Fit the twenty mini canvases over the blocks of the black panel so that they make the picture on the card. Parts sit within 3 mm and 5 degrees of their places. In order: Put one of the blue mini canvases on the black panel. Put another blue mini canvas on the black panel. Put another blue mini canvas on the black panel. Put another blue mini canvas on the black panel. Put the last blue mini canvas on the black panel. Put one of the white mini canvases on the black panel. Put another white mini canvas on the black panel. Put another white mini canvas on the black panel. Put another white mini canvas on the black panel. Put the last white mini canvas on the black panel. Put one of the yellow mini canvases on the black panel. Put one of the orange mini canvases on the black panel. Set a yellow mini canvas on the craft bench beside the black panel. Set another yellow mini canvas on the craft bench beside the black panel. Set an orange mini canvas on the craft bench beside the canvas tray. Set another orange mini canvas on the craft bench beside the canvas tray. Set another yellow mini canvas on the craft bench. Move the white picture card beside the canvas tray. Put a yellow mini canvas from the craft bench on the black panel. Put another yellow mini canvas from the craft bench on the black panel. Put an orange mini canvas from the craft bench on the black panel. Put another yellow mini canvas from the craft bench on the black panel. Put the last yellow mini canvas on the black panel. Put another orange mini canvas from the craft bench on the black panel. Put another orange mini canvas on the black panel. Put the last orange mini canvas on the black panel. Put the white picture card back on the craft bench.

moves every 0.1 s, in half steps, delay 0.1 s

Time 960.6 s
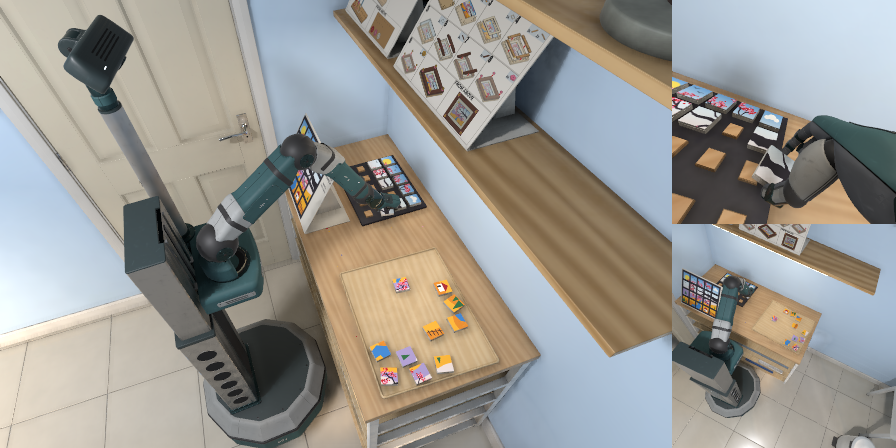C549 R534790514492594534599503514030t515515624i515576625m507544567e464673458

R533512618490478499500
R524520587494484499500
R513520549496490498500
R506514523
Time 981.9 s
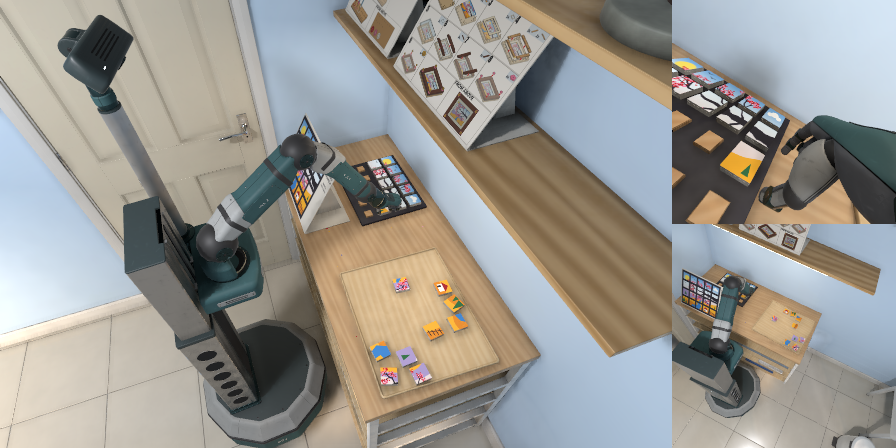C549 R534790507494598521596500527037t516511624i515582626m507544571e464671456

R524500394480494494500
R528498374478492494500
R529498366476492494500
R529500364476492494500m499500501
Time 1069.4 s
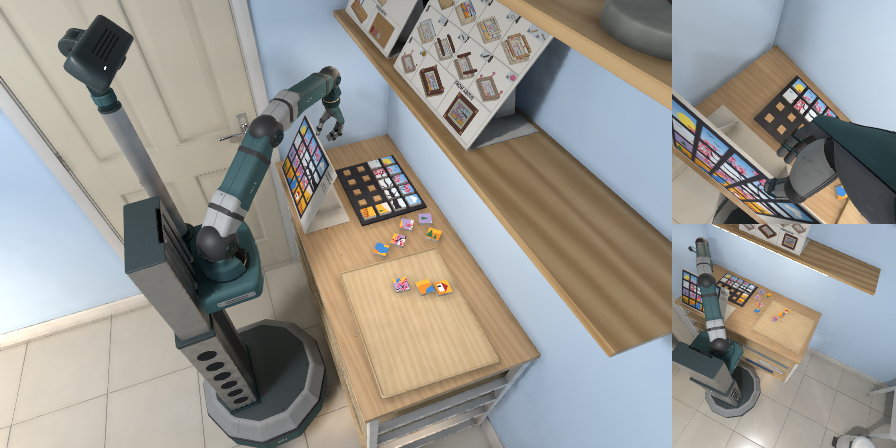C549 R475733558443580481576560525035t515522625i521572626m504572625e439671480

R483532492i500494500m500495500
R477544492t500501500i500498500m500499500
R477546492t500506499i500496499m500499500
R481538492t500501500i500498500m500498500
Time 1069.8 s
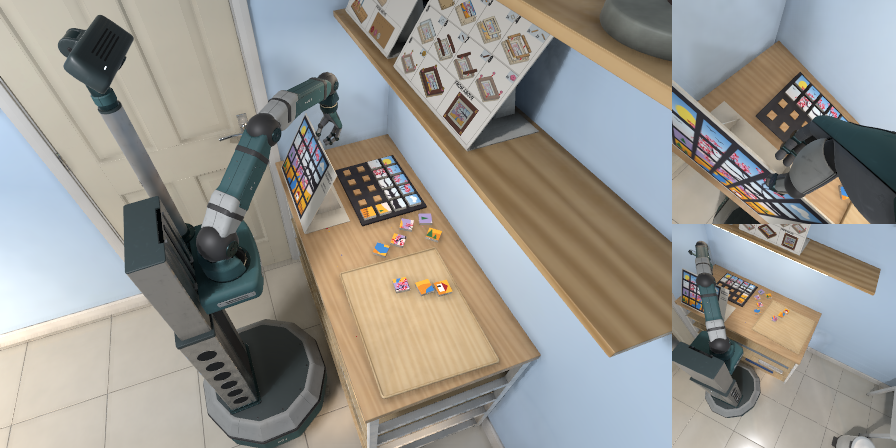C549 R472739557443580481576560525023t516529625i521566626m504567625e438668479

R486524495t500504499i500496499
R494510497500500500500t500498500i500501500m500498500
R498504498i500501500
hold
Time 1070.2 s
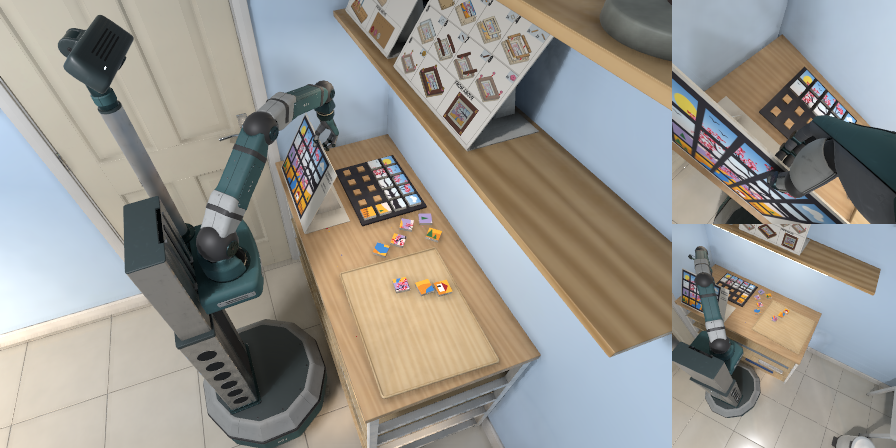C549 R469744556443580481576560525017t516532624i521563625m504565625e436667479

hold
R500498500t500504500i500496500m500495500
hold
Rt500505500i500495500m500495500
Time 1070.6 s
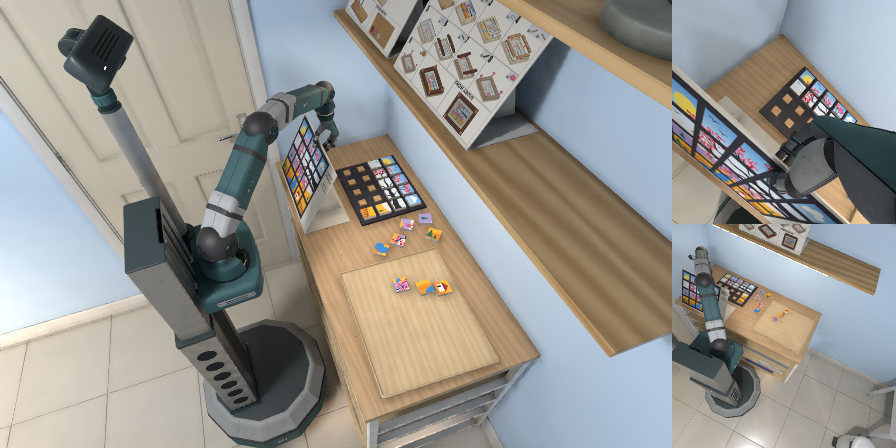C549 R469745556443580481576560525017t516531624i521563625m504562625e436667478

Rt500504500i500495500m500495500
Rt500504500i500495500m500495500
Rt500499500i500495500m500495500
Ri500495500m500495500
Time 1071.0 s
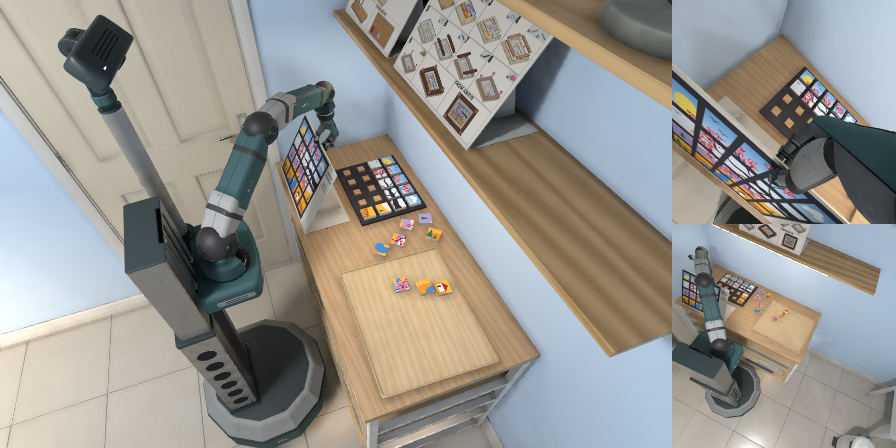C549 R469745556443580481576560525007t516535625i521557625m504556625e436667478

Ri500495500m500495500
Rt500504499i500498499m500499499
Rt501515496i500493497m500497498
R500498500t500505500i500498500m500499500
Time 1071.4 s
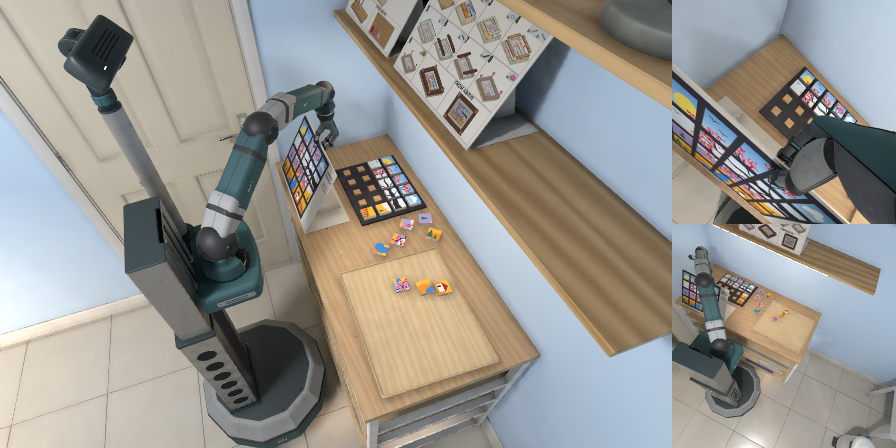C549 R469745556443580481576560525002t516534624i521552625m504552625e436667478

R498488500t500507498i500495499m500497500
R494474497t502517493i499488495m501493497
R486450495t503528486i498480489m501489494
R481430492t503527487
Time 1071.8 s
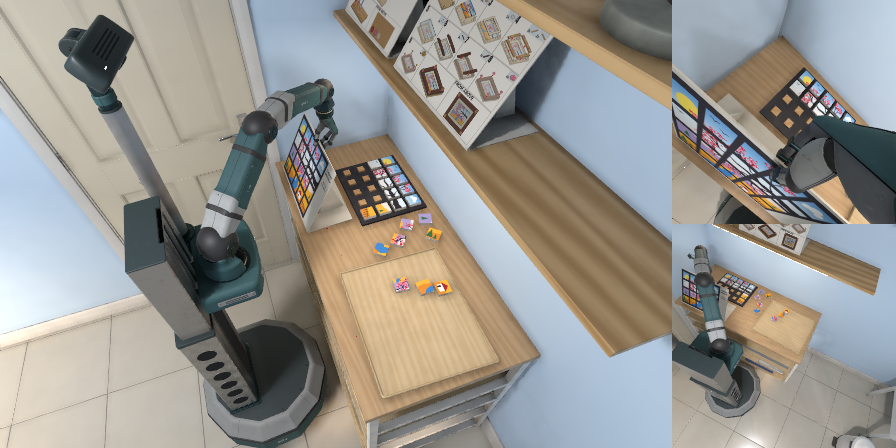C549 R468741556443580481576560525000t516537624i521550625m504551625e436666478

R483424488t503528487i498480490m500489494
R490436483500502500500i498481491
R503460466498506500500m501490495
R517480449498510502500
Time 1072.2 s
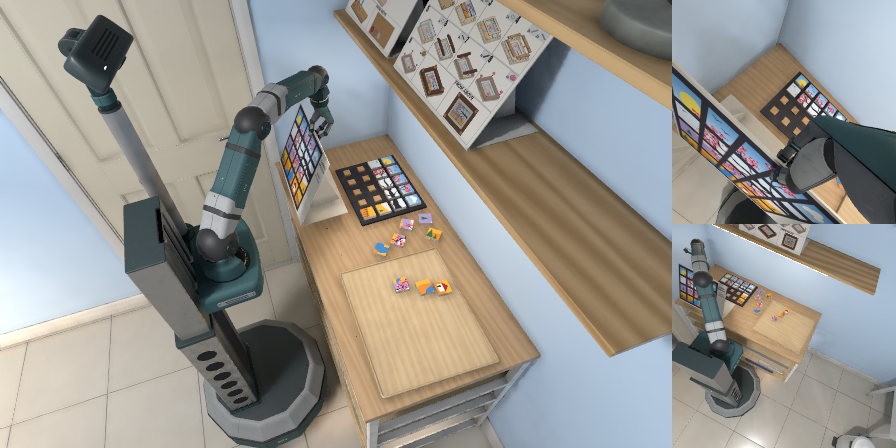C549 R465728553443580482576560525000t515537624i520550625m502549624e433659474

R531492429498514500500
R538496411500516500500
R544498398500520500500
R546498392500522500500
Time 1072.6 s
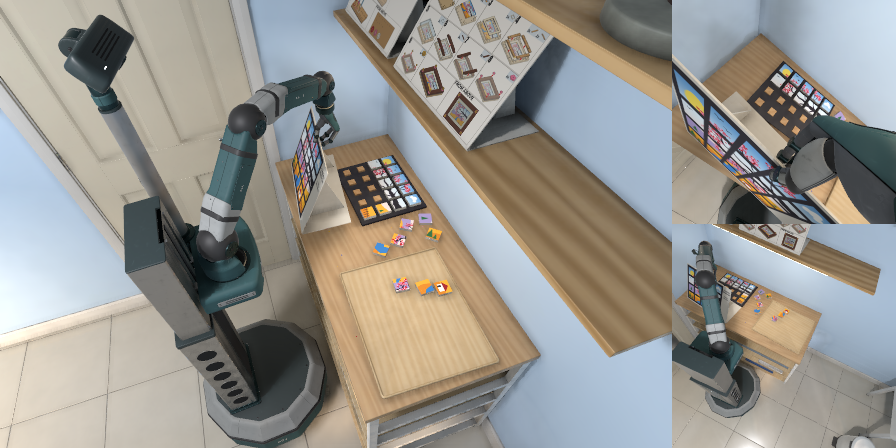C549 R471727538441580488578560516000t515537624i520550625m502549625e432651464

R547498390498524502500
R547498390498524502500
R547498390500526502500
R547498390500526500500
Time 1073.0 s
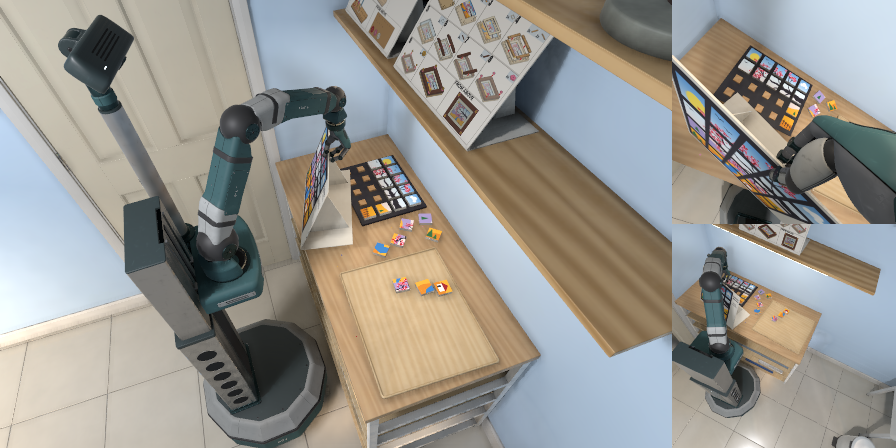C549 R481727516440580498580560502000t515537624i520550625m502549625e432643450

R547498388500528500500
R547498390500528502500
R545498390498530502500
R545498390500530502500
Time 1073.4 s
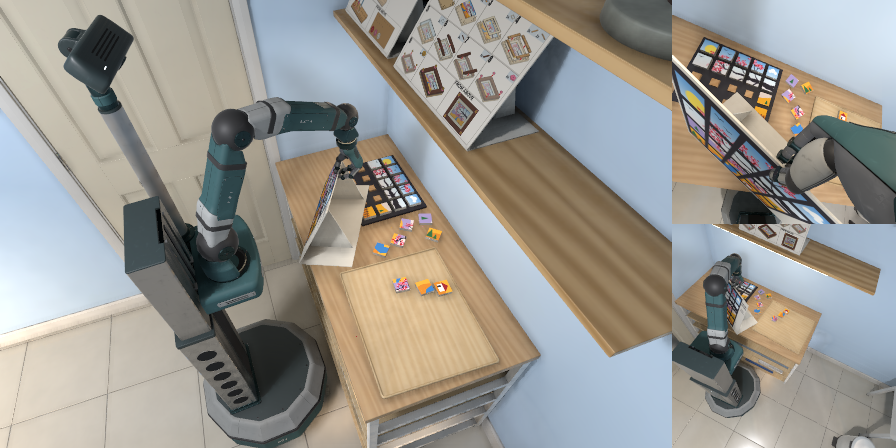C549 R490727493441580511579560486000t515537624i520550625m502549625e430638439

R547498388500532500500
R544498396500530500500
R528498432500518502500t503529487i499480490
hold
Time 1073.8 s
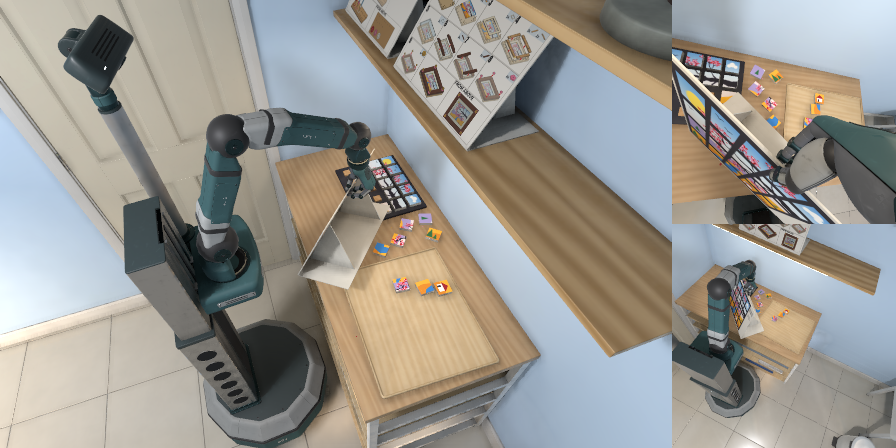C549 R499727472445580523574560470000t515537624i520550625m502549625e430636431

hold
R500500502500500500500
hold
hold
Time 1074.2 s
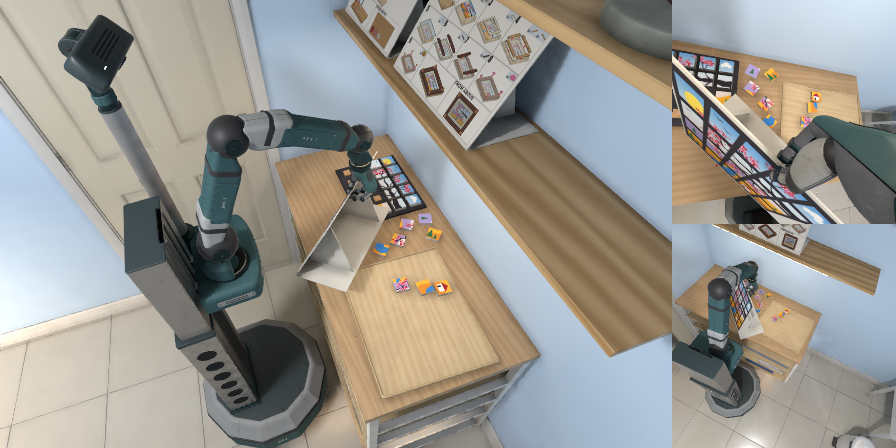C549 R500727471445580524574560469000t515537624i520549625m502549625e430636430

R518498456500512502500
R536498413500526502500
R545498388500532502500t502528487m503490494
R545498388500532500500
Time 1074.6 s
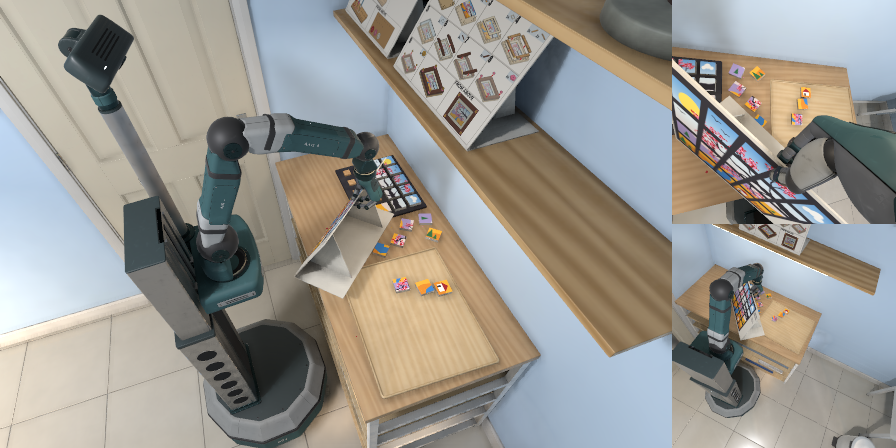C549 R504727460448580530569560461000t515537624i520549625m502549625e431636427

R545498390500532500500
R543498389500532500500
R543500388500532500500
R545500390500530500500
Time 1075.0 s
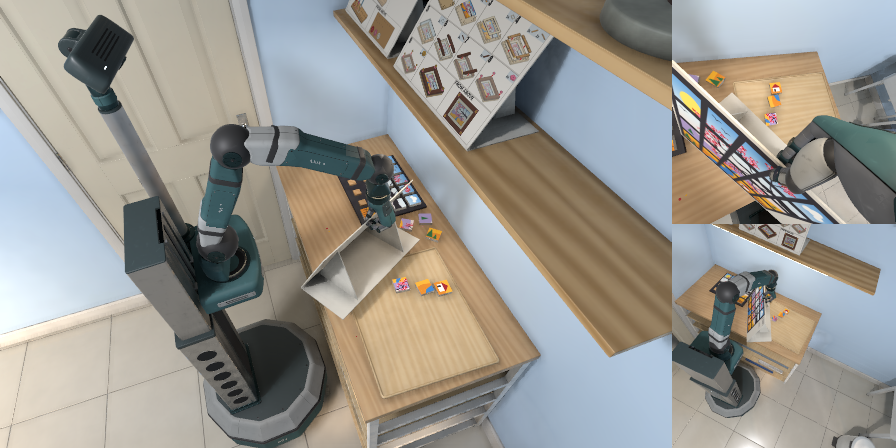C549 R514726438456580541559560446000t515537624i520549625m504549625e434637421

R545500390500528500500
R545498390500528500500
R545498390500528500500
R544500392500526500500
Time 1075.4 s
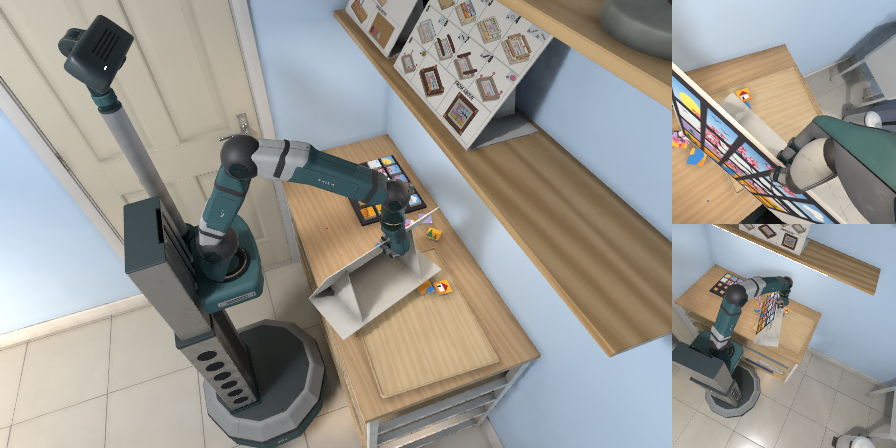C549 R523726416465580549546560435000t515537624i520549625m504549625e440639415

R544500392500524500500
R545500390500524500500
R545498390500522500500
R544500392500522500500
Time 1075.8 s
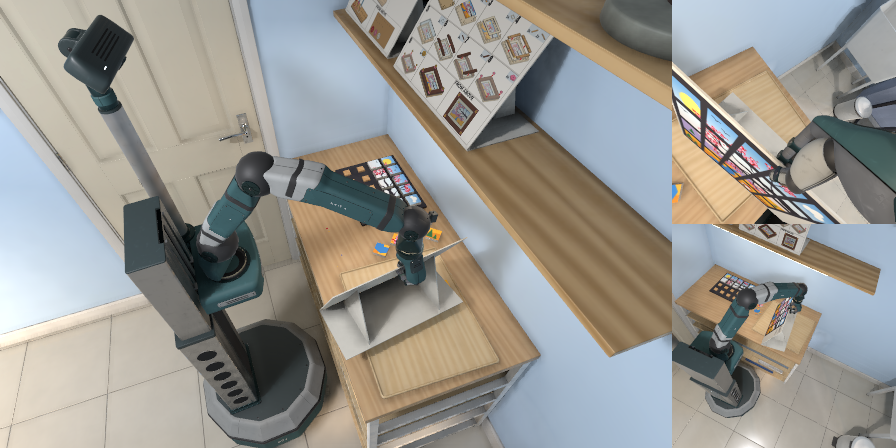C549 R532726393474580554534560428000t515537624i520549625m504549625e448644407

R542500397500520500500
R539500407500518500500
R531500425500514500500
R524504442500510498500
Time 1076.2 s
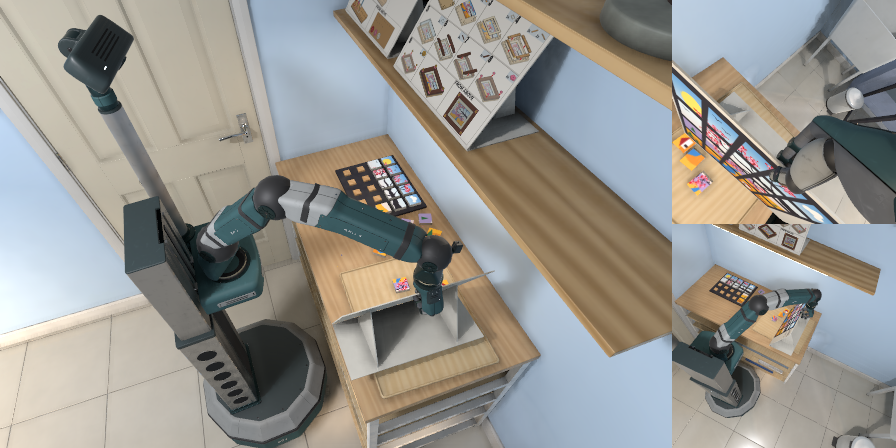C549 R541727373481580558524561424000t515537624i520549625m504549625e457654397

R516514461
R508524475500502500500
R506534482
R503540486
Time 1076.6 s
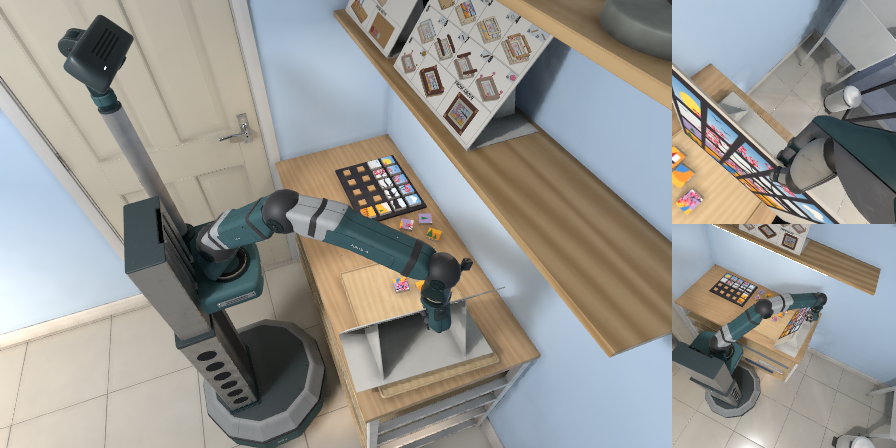C549 R544730366483580558522560423000t515537624i520549625m504549625e462660392

R503542486
R503542488
R503536488
R501528490
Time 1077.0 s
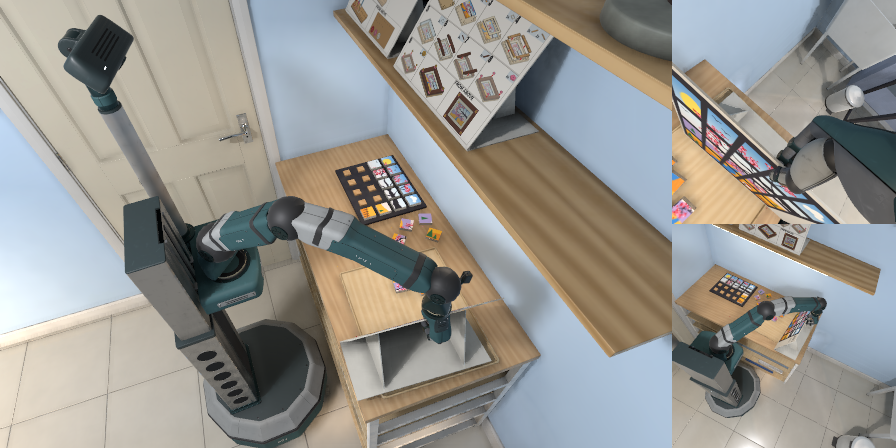C549 R545739363483580558522560423000t515537624i520549625m504549625e464663390

R500516496
R500508500
hold
R500502500
hold
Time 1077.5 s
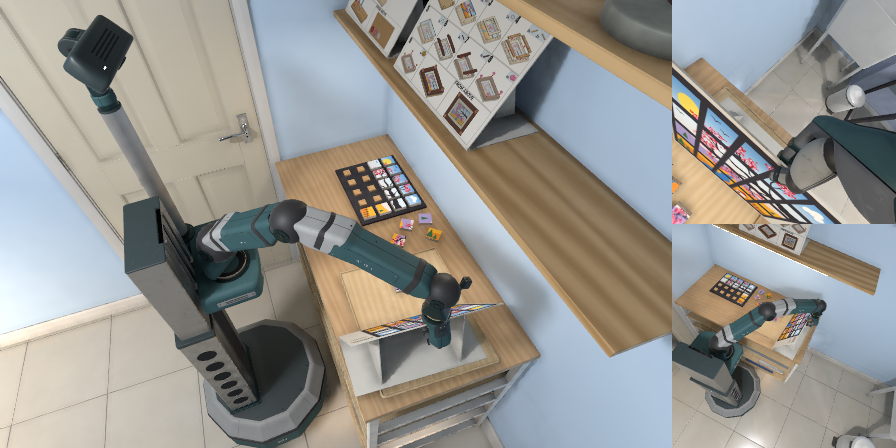C549 R545742362483580558522560423000t515537624i520549625m504549624e465665389

hold
R500500500
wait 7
Rt502520492i500486493m501494496
Rt500506498i500496498m500498499
Rt500499500i501501500m500501500
Rt500497500i502503500m500503500
Rt500495500i500507500m500507500
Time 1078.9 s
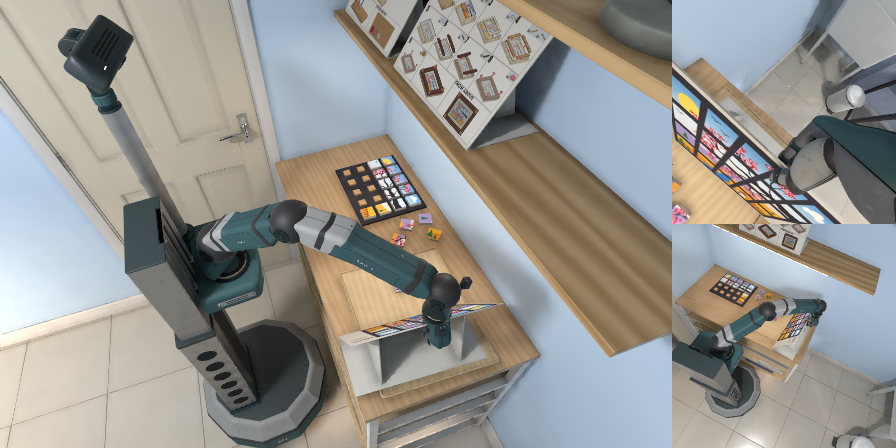C549 R545742362483580558522560423000t514535624i519550625m504550625e465665389

Rt500483500i500520500m500521500
Rt501481500i501521500m500517500
Rt501489500i501518500m500514500
Rm500508501
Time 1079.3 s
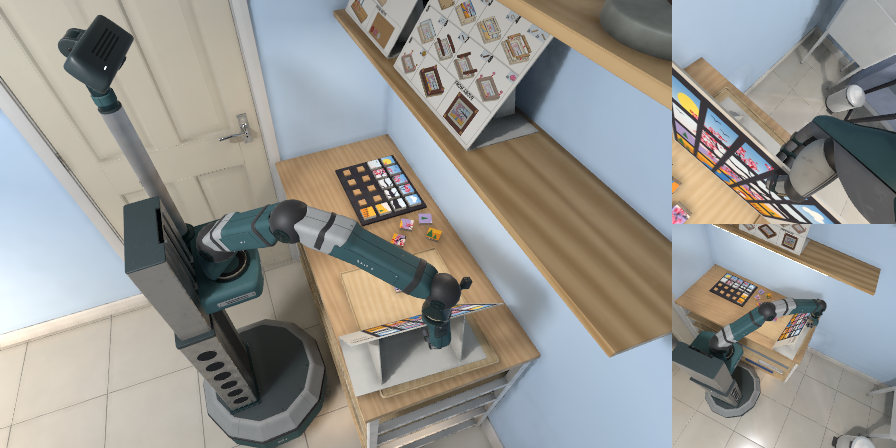C549 R545742362483580558522560423029t515522624i520566625m504566625e465665389

Ri501503501
Rt500501500
hold
R500496498
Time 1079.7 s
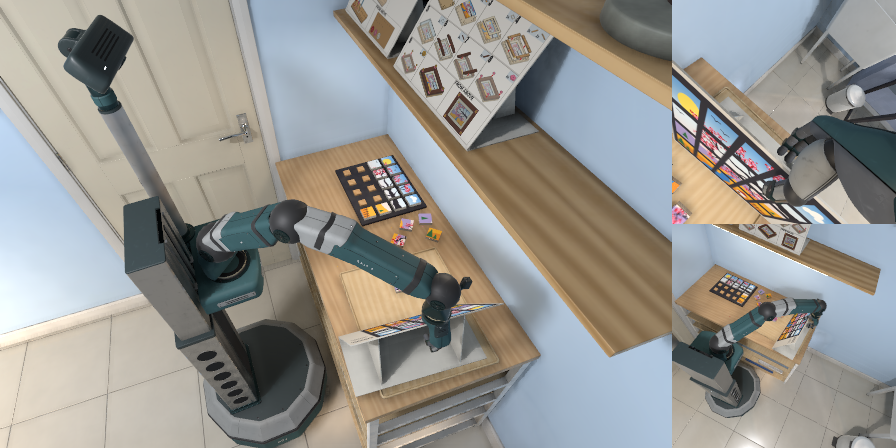C549 R545742362483580558522560423040t515519624i521574626m504574626e465665389

R503484490
R506470482
R509450473
R509444467
